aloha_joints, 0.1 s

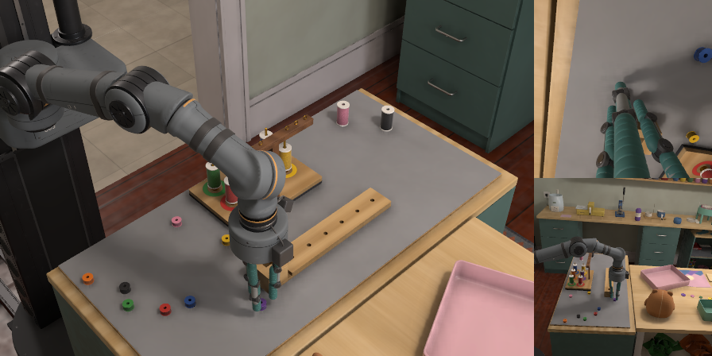R joints 22 -38 68 45 -22 79 24, 692 79 45, 0 0 -100, -50 -87 0, 31. Torso joints 810. Camera 1376 -485 1136, -56 48 -67, 66 75 -2
[0.393, -0.672, 1.192, 0.791, -0.391, 1.374, 0.413, 0.24, 0.810]

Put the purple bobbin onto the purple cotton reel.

[0.399, -0.681, 1.190, 0.796, -0.391, 1.367, 0.418, 0.24, 0.810]
